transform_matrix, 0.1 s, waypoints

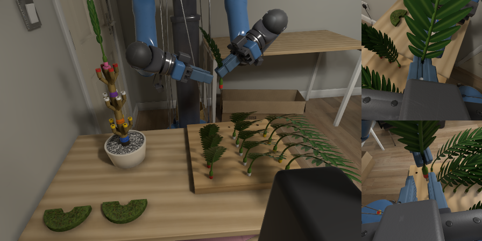R 614 -24 994, -7 91 -41, 100 7 0, 22. L 618 19 1009, 22 -80 -56, -96 -27 1, 4. Base. Camera 1266 -165 1264, -84 6 -55, 11 99 -6
right matrix: -0.029 0.997 -0.069 0.614 0.407 0.075 0.910 -0.024 0.913 -0.002 -0.408 0.994; gripper: 0.022
left matrix: 0.156 -0.962 0.225 0.618 -0.533 -0.273 -0.800 0.019 0.831 0.005 -0.556 1.009; gripper: 0.004
base: 0.000 0.000 0.000

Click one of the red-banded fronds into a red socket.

right matrix: -0.022 0.998 -0.057 0.614 0.410 0.061 0.910 -0.026 0.912 -0.004 -0.410 0.993
left matrix: 0.133 -0.972 0.195 0.613 -0.538 -0.237 -0.809 0.014 0.832 0.003 -0.554 1.013; gripper: 0.000
